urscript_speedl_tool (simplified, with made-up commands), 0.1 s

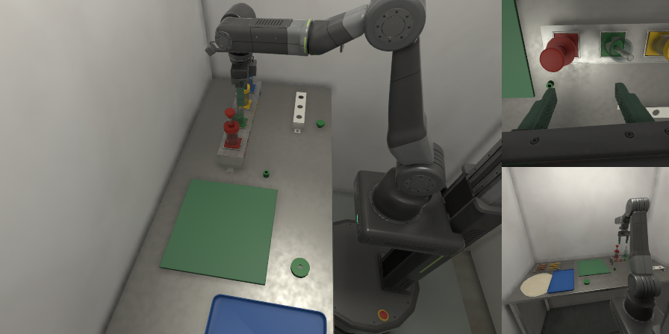R -37 563 744, 0 100 0, 10 0 100, 74. Base. Camera 824, -2 78 62, 100 2 0

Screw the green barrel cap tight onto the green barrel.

speedl(in_tool([-0.101, -0.241, 0.086, 0.00, -0.01, -0.35]), a=5)
rq_move(84)
set_base([0.000, 0.000, 0.00])
